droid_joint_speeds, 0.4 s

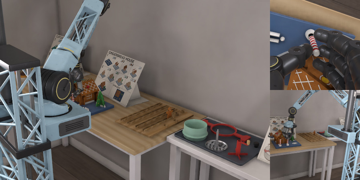R joints -23 47 38 108 -38 33 -28, 446 539 107, -5 15 -99, -33 93 15, 7, tips 0 -15 175, 30 6 177, 0 15 179, -30 6 177. Torso joints 576. Camera -540 -1314 908, 58 73 -35, 79 -62 1

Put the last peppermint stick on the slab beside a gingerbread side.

[-0.03, 0.04, -0.04, 0.00, -0.03, -0.04, 0.02, 1.00, 0.000, -0.004, 0.003, 0.000, 0.000, 0.000, 0.000, -0.003, -0.003, 0.000, 0.000, 0.000, 0.000]
